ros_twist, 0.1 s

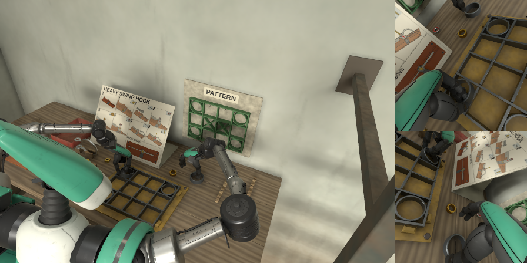R 595 -231 74, 1 -1 -100, 51 86 0, 81, tips 15 -2 124, 24 94 125, 6 94 125, -10 40 63, -22 39 57. L 516 60 47, -32 7 -94, -73 62 29, 0, tips 15 -40 124, 24 -54 125, 8 -54 125, -10 -40 62, -21 -39 56. Base. Camera -197 -429 851, 80 18 -57, 26 -96 6

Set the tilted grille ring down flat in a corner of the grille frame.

right_twist: {linear: {x: 0.062, y: -0.046, z: -0.081}, angular: {x: 0.02, y: 0.02, z: 0.24}}
right_gripper: {position: 0.080}
right_thumb: {thumb_x: 0.000, thumb_y: 0.000, thumb_z: 0.000}
right_index: {index_x: 0.000, index_y: 0.000, index_z: 0.000}
right_middle: {middle_x: 0.000, middle_y: 0.000, middle_z: 0.000}
right_ring: {ring_x: 0.000, ring_y: 0.000, ring_z: 0.000}
right_little: {little_x: 0.007, little_y: 0.004, little_z: 0.011}
left_twist: {linear: {x: 0.000, y: 0.000, z: 0.000}, angular: {x: 0.00, y: 0.00, z: 0.00}}
left_gripper: {position: 0.000}
left_thumb: {thumb_x: 0.000, thumb_y: 0.000, thumb_z: 0.000}
left_index: {index_x: 0.000, index_y: 0.000, index_z: 0.000}
left_middle: {middle_x: 0.000, middle_y: 0.000, middle_z: 0.000}
left_ring: {ring_x: 0.000, ring_y: 0.000, ring_z: -0.014}
left_little: {little_x: -0.002, little_y: -0.001, little_z: -0.011}
cmd_vel: {linear: {x: 0.000, y: 0.000}, angular: {z: 0.00}}
